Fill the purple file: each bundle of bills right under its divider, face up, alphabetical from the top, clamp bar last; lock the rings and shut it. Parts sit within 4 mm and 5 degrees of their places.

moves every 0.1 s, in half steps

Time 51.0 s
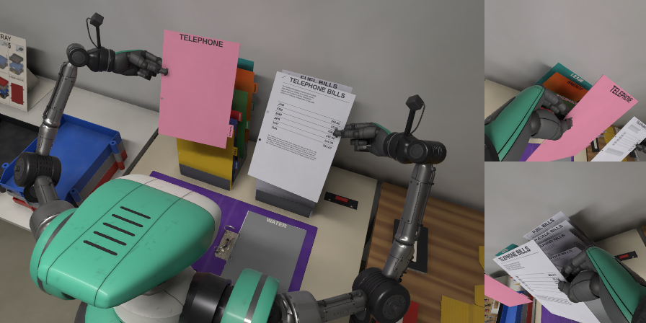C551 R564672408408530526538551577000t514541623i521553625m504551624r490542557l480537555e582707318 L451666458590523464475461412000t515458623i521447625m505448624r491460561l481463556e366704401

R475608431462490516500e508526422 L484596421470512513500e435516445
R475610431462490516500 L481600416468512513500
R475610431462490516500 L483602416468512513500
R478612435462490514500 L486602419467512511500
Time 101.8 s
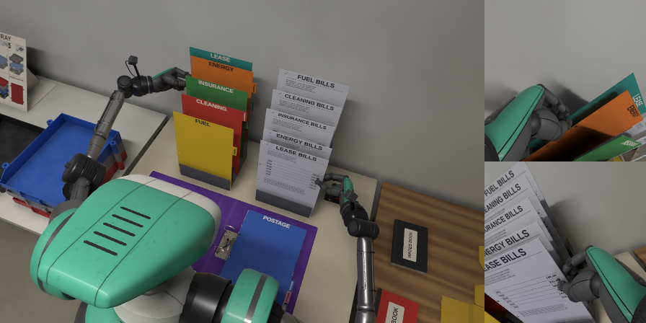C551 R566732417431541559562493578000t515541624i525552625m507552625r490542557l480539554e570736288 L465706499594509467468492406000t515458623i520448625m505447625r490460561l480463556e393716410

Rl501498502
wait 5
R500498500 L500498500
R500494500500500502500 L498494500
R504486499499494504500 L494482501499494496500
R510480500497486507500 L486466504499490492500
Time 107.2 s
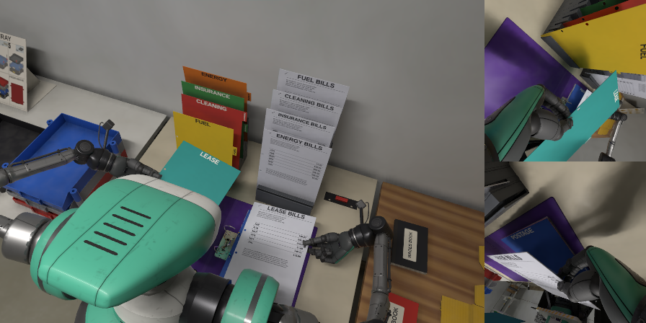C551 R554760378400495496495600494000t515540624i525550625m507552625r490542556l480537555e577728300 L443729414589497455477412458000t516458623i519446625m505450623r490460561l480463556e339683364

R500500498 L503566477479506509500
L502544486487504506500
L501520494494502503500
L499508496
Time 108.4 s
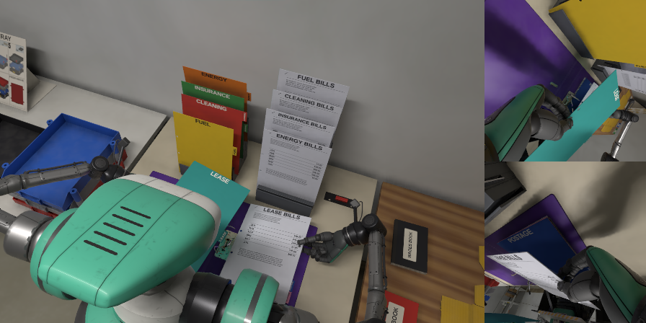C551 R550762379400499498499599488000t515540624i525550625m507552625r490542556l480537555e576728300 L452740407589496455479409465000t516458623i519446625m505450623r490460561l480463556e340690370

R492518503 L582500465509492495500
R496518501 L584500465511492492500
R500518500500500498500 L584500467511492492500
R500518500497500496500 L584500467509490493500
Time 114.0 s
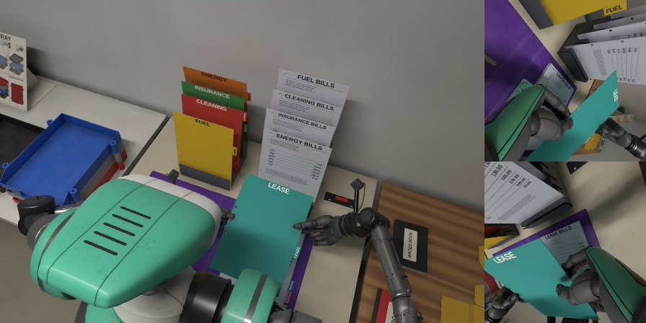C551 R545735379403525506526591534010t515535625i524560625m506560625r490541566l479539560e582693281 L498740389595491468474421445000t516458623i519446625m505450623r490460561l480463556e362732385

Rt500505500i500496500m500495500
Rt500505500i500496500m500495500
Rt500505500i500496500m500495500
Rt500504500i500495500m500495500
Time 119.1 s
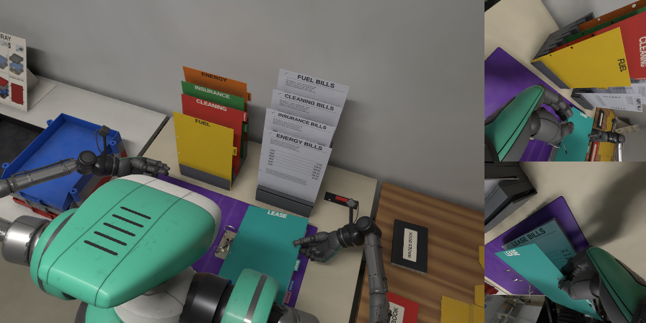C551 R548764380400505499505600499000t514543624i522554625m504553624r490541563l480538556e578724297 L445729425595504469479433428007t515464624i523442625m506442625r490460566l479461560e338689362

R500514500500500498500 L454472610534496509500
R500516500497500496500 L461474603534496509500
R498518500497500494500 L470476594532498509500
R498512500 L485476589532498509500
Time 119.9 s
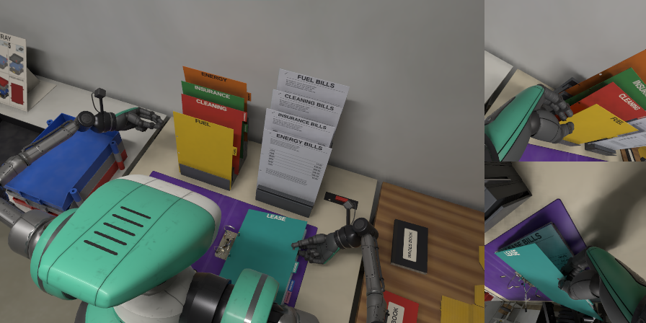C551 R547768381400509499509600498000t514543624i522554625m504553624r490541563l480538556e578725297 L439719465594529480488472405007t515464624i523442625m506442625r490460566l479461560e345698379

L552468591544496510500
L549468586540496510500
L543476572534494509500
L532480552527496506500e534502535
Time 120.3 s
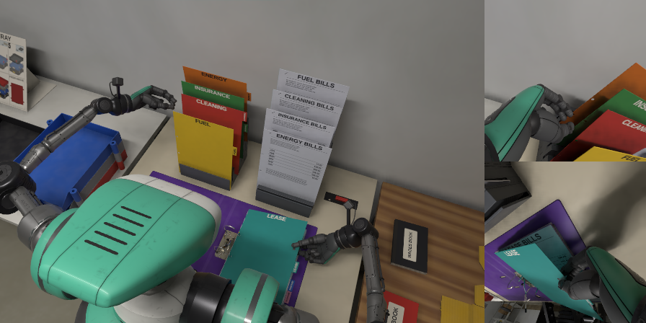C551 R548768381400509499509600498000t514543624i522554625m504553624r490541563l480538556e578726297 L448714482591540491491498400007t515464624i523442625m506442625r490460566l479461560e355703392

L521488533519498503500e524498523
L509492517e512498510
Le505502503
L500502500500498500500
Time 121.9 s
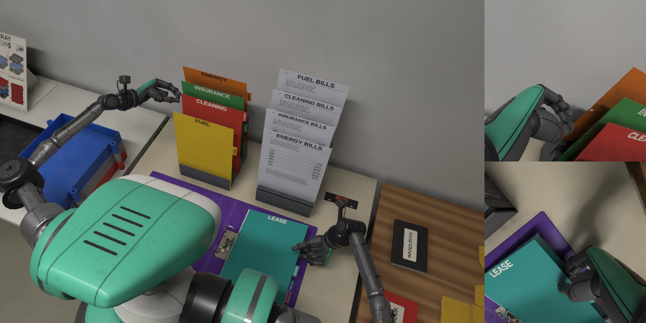C551 R550772379414550510549587492004t514539624i522558625m504558625r490541563l480538556e581715290 L451712487591542496492506401007t515464624i523442625m506442625r490460566l479461560e358703395

R509506493499510464500i500498500
R513506494499506478500
R515506494m501499501
R517508493m501498501
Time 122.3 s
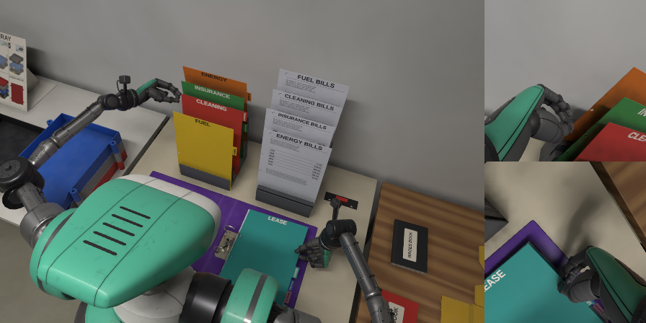C551 R552774378424564514563577489004t514539624i522557625m504558624r490541563l480538556e581712289 L451712487591542496492506401007t515464624i523442625m506442625r490460566l479461560e358703395

R517508491
R521498491t500499500
R527484492500498502500t500497500i501501500m501500500r500500502l500500501
R531472501503494506500t501497500m501501500l499501503
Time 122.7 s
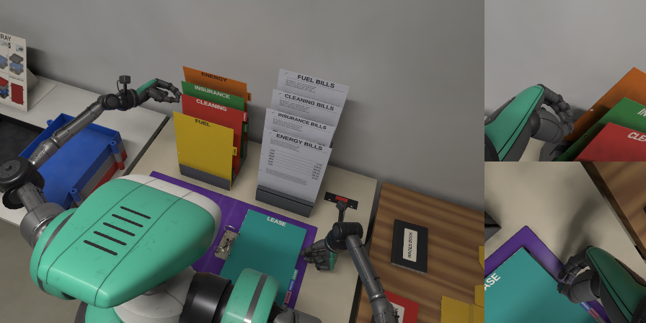C551 R557774376424563514562577489004t514538624i522557625m504556625r490541563l480538556e581709287 L451712487591542496492506401007t515464624i523442625m506442625r490460566l479461560e358703395

R531464516507488509500i501501500m501502500
R532454536512480514500i501501500r500500502
R534446553515474520500m501501500e499536547
R538436567518468526500
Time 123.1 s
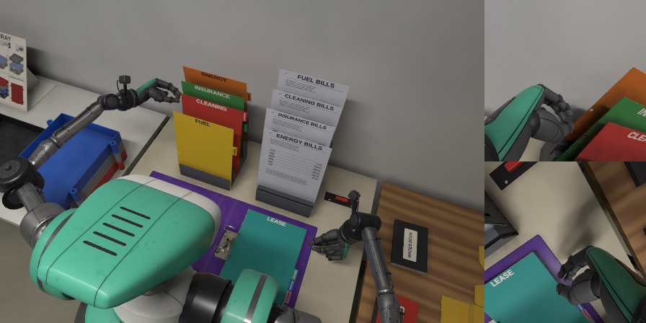C551 R563765382417555508555583502008t515536624i523558625m506558625r490541566l479539559e582713292 L451712487591542496492506401007t515464624i523442625m506442625r490460566l479461560e358703395

R542428575520464527500l500500501
R537426573524466525500
R532430568529470518500
R526434563538478508500
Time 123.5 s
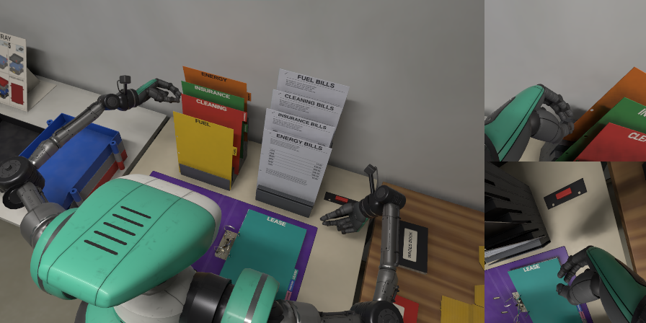C551 R571750397409540495537588528008t515536624i524558625m506558625r490541566l479539560e579720311 L451712487591542496492506400007t515464624i523442625m506442625r490460566l479461560e358703395

R523436561546486499500
R519438558555496492500
R517438556561500487500
R517438556564502484500
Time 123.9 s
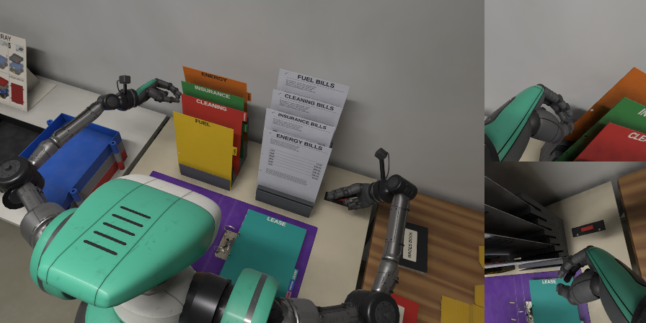C551 R575737409410544504537571560008t515536624i524558625m506558625r490541566l479539560e579720314 L451712487591542496492506401007t515464624i523442625m506442625r490460566l479461560e358703395

R517436558568504484500
R515436558568504484500
R515438558568504484500
R514444553561502487500e492520501
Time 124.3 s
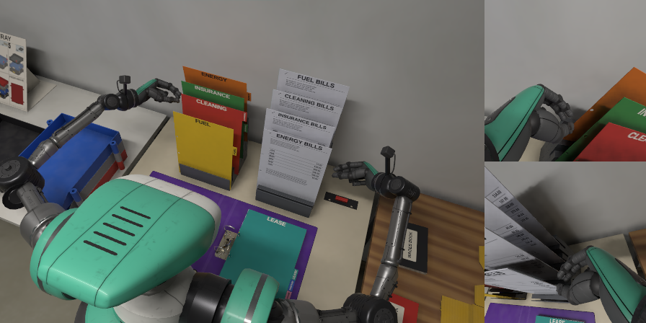C551 R578724422416546527544531584008t515536624i524558625m506558625r490541566l479539560e578723313 L451712487591542496492506401007t515464624i523442625m506442625r490460566l479461560e358703395

R511454543551502488500
R507466531537502492500
R505478521525502494500
R504490512514502498500
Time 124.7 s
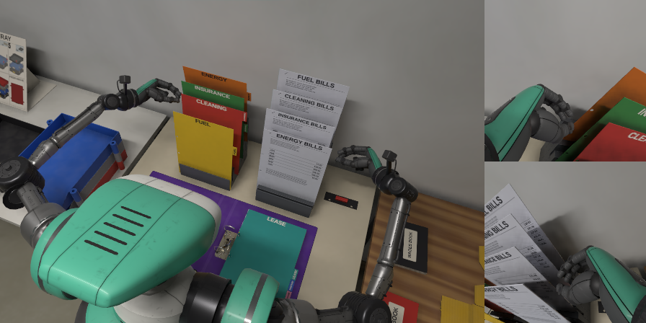C551 R580717430419542541546504589008t515536624i524558625m506558625r490541566l479539560e576726315 L451712487591542496492506401007t515464624i523442625m506442625r490460566l479461560e358703395

hold
hold
hold
R488498504 L503500495500508500500
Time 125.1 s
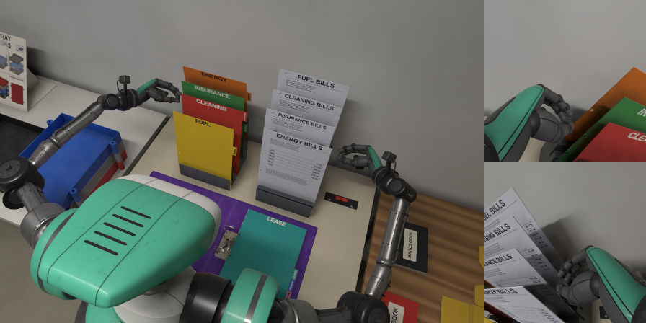C551 R580716430419541542547502588008t515536624i524558625m506558625r490541566l479539560e576727315 L451712487591542496492506401007t515464624i523442625m506442625r490460566l479461560e358703395

R477498508 L507500491498516500500
R467498511 L512500488498524502500
R467498511 L514498486498528502500
R469498511 L516498485498530500500
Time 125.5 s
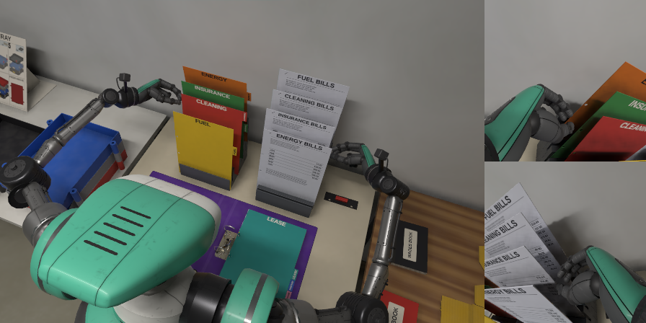C551 R575716432419541542547502588008t515536624i524558625m506558625r490541566l479539560e576727315 L453712484589543482478505403007t515464624i523442625m506442625r490460566l479461560e361705398

R471500510 L516498485498528498500
R473500510 L524500484498520500500
R479500509 L528500484498512500500
R488498504 L530498485
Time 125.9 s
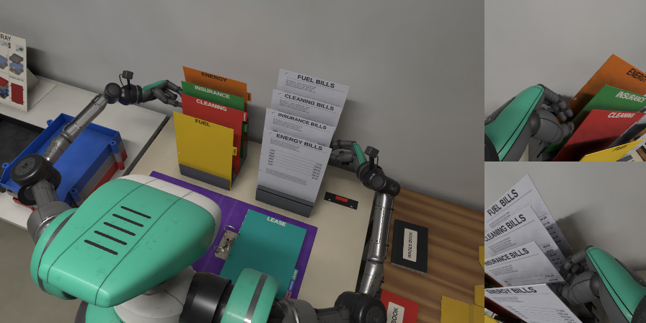C551 R570716434419541542547502588008t515536624i524558625m506558625r490541566l479539560e575728316 L458712481585542468463504407007t515464624i523442625m506442625r490460566l479461560e366707401

R496498501 L526498488
L519498491
hold
hold
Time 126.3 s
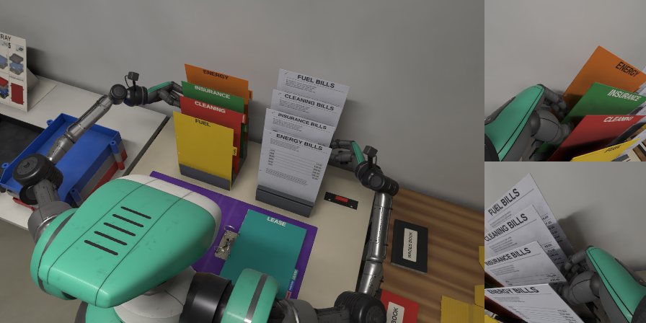C551 R569716434419541542547502588008t515536624i524558625m506558625r490541566l479539560e575728316 L462712479585542468463504407007t515464624i523442625m506442625r490460566l479461560e367707401

hold
R500498498t500503500i500498500m500498500 L501500504t500497500i501502500m500502500
R497498496t500505500i500496500m500496500 Lt500495500i501505500m500505500
Rt500505500 L501500504t500495500
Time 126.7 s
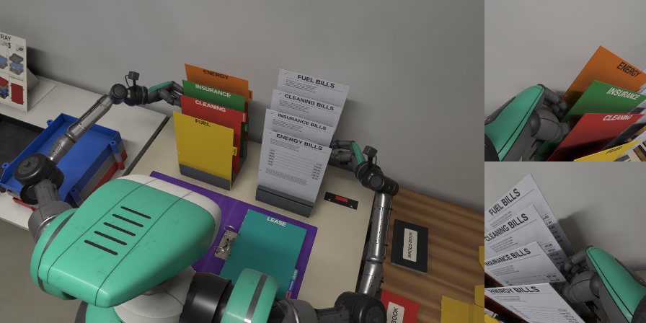C551 R569716434419541542547502588002t515539625i524556625m506555625r490541566l479539560e575728316 L462712480585542468463503407001t515461625i524445626m506445625r490460566l479461560e367707402

R499500496t500505500i500496500m500496500 L500498502t500495500i500505500m500505500
Rt500502500i500496500m500495500 Lt500494498i499503499m500502499
Rt500502499i500499500m500499500 Lt502482493i497508497m499507496r500500497l500499498
Rt501514495i499495498m499495497r500500499l500501499 Lt504472485i496513493m499512492l501500497
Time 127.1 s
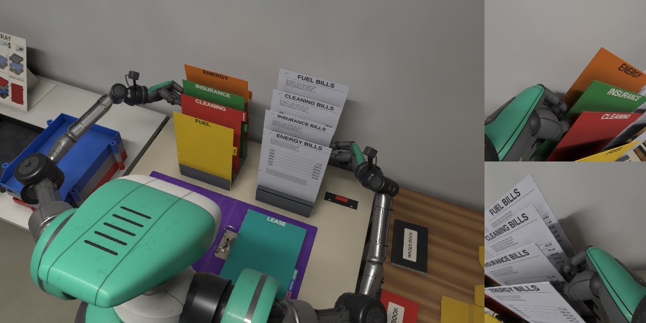C551 R569716434419541542547502588000t515539625i524553626m506554626r490541566l479539560e575728315 L462712480585542468463504407000t515458624i523447626m506447625r490460565l479461559e368707402

Rt503527488i497491495m499490494r500500497l501500497 Lt504470484i496515493m499513492l501500497
Rt504533483i497486493m499486491l501501497 Lm498513492r500500498l502502498
Rt504530484i497486493r500500497
Rt504530484i496485493m499485491r500500497l501500497
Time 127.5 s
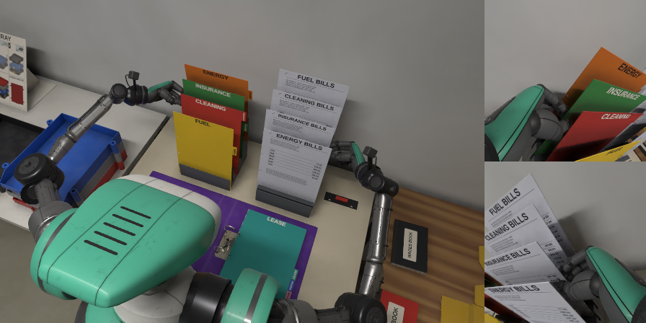C551 R569716434419541542547502588000t515543624i525553625m503553625r490541563l479540557e575728315 L462712480585542468463504407000t515458624i521447625m509448624r491460562l480462556e368707402

Rl500500498 Lm496513492
Rt504530485r499500497l500500498
Rr499500497l500500498
hold
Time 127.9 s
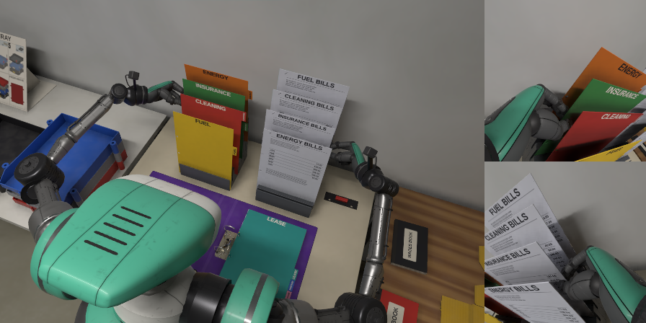C551 R569716434419541542547502588000t515543624i520553625m509553625r490541559l479540554e575728315 L462712480585542468463504407000t515458623i521447625m507448624r491460562l480463556e368707402

Rr500501497l500501498
hold
hold
Rl502498502
hold
hold
Rl501498502
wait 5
R500496500 L500498500
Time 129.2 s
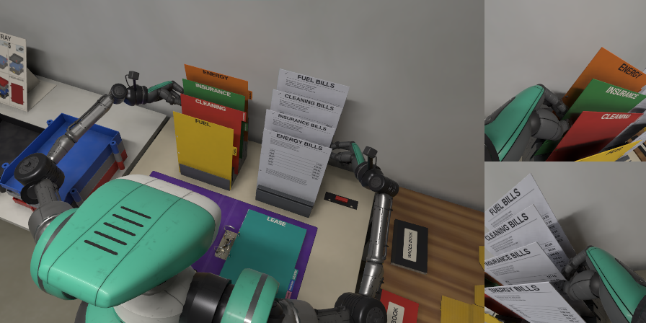C551 R569716434419541542547502588000t515543624i520553625m509553625r490541557l480537555e575728315 L462712480585542468463504407000t515458623i521447625m507448624r491460562l480463556e368707402

R502492500 L498494500
R510480497501500504500 L490482501501494496500
R517468493503500506500 L480468501503488491500
R523456490505502507500 L474458500502484488500
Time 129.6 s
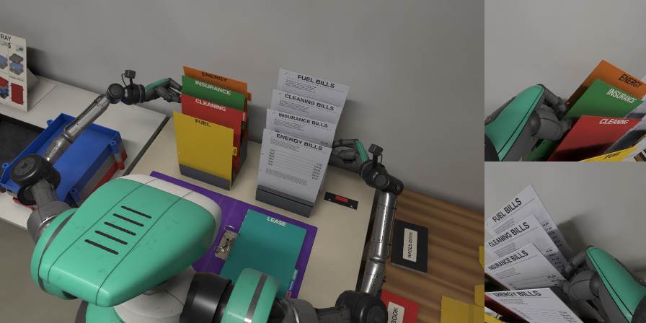C551 R571711433418539542547502588000t515543624i520553625m508553624r490541557l480537555e575727316 L459708481588539473468506405000t515458623i521447625m507448624r491460562l480463556e365707400

R521450493505502509500 L474450502502486488500e473482482
R516442496503500510500 L482446501499492490500
R512436498503500508500 L490438501497496492500
R508436501503502506500 L494438501497500494500
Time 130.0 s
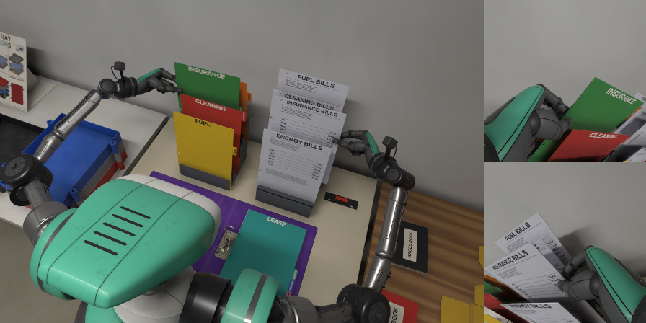C551 R574700432416533544547503588000t515543624i520553625m508553624r490541557l480537555e576724318 L456696481592533478474507404000t515457623i521447625m507448624r491460562l480463556e362703398

R506434501503502506500 L496434501499500494500
R504428501 L498430498
R504420501501500504500 L498422498499500496500
R503408504 L498410500
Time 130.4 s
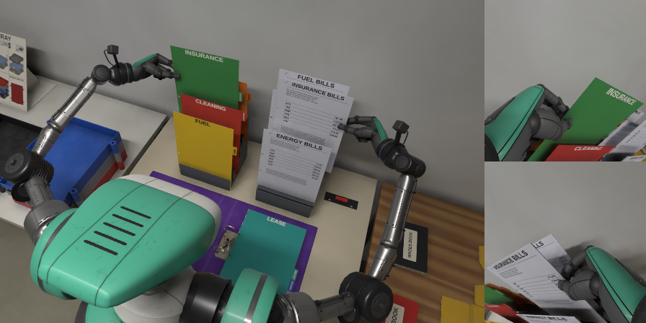C551 R575685433416530544547503588000t515543624i520553625m508553624r490541557l480537555e577718323 L456682481593530477474507404000t515457623i521447625m507448624r491460562l480463556e363700400

R505398503 L498400500e519460515
R504394501502500502500 L500394498500500498500
R504396499 L498394498
R502396500 L497398496
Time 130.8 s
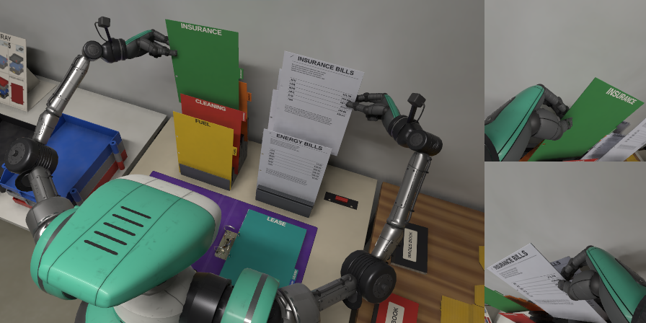C551 R576663433415530544547503588000t515543624i520553625m508553624r490541557l480537555e577707331 L455661481593529477474507404000t515457623i521447625m507448624r491460562l480463556e368692403

R500394500502502502500e495426531 L497398496502500498500
R500396498 L497396496
R499400492 L497396494
R495418479 L496412486498498500500
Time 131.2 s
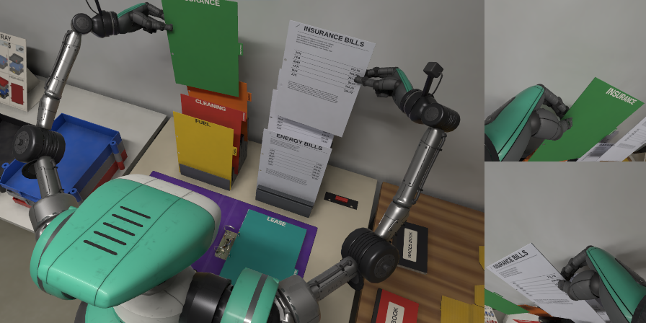C551 R576643433415529545547502588000t515543624i520553625m508553624r490541557l480537555e575692337 L455640481593529477474508404000t515457623i521447625m507448624r491460562l480463556e375682406

R486442462498500500500 L493434481492498503500
R478474447494500503500 L490468471485500506500
R471502442491500505500 L490496463479500507500
R471534458483500509500 L493528465477500508500e470500486
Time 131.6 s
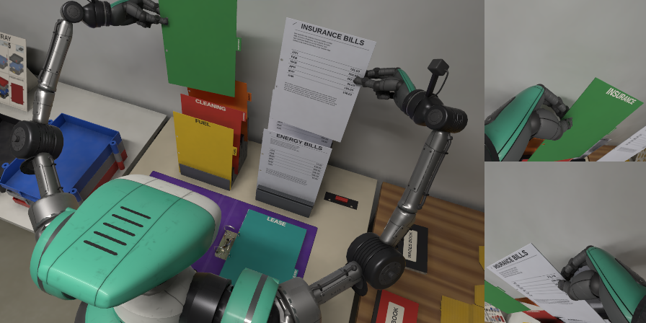C551 R571639422415530544548508588000t515543624i520553625m508553624r490541557l480537555e577691334 L453635474592530475475496403000t515457623i521447625m507448624r491460562l480463556e376677405

R472556476477498510500 L497548468477500508500
R474570490472498512500 L501568469475502510500
R478576489470496513500 L505582467475502510500
R481576481470496513500 L504586461475502510500
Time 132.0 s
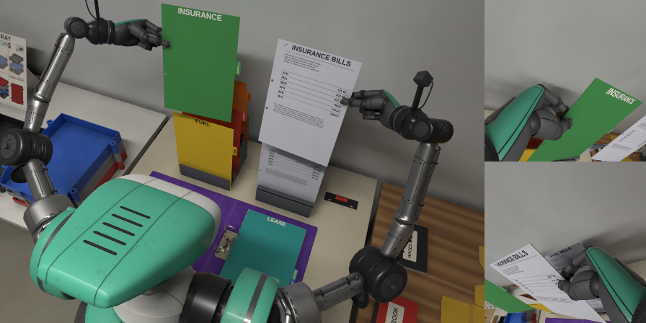C551 R566654419412530536545529585000t515542624i520553625m508553624r490541557l480537555e579697329 L454650468590531469475478406000t515457623i521447625m507448624r491460562l480463556e369681402

R485576468472494512500 L499584454473504510500
R485584456468492513500e513530454 L494580444474506512500
R484598446464492514500 L489580439474508512500e462520473
R483610440460490516500 L486588433472510512500e456520464
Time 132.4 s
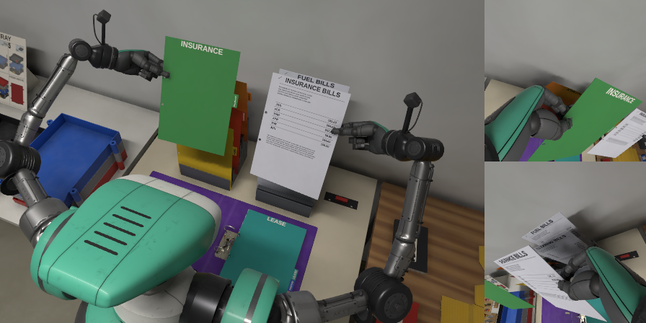C551 R563672410408529526538552577000t515542624i520553625m508553624r490541557l480537555e582704320 L452667456586531460474459413000t515457623i521447625m507448624r491460562l480463556e361687397

R481614438460490516500 L483594426469512511500
R480616436460490516500 L482602420468512513500
R478618437460490516500 L482606420466512513500
R481616438460490516500 L485606425466512513500
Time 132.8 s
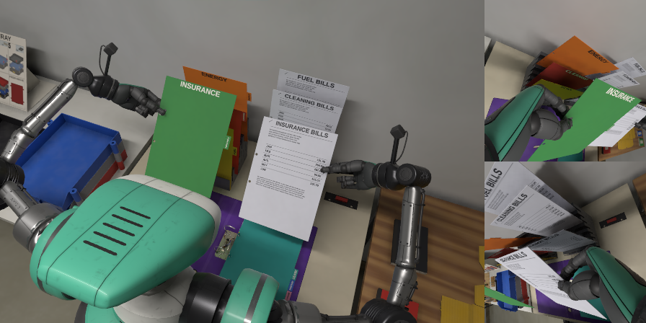C551 R559696397404523512526575561000t515542624i520553625m508553624r490541557l480537555e583709305 L449687439580527447473438427000t515457623i521447625m507448624r491460562l480463556e351691388

R481618442460490516500 L488608431466512513500
R486618447460492516500 L493610438466510513500
R489622455460492516500 L496616444466510513500
R490624461458494516500 L499620454464508514500
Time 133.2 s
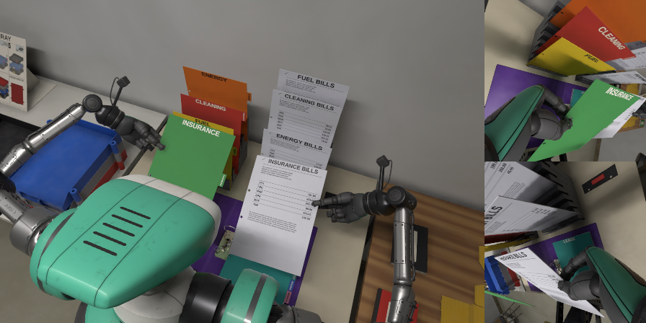C551 R556720386401514502514591538000t515542624i520553624m508553624r490541557l480537555e582711294 L447710426574520436475420446000t515457623i521447625m507448624r491460562l480463556e347694382

R493628467458494516500 L500620460464508516500
R496630472458496516500 L503610467468508513500
R496628474460496516500 L504596475473506510500
R496616476462498514500 L504572483479504509500
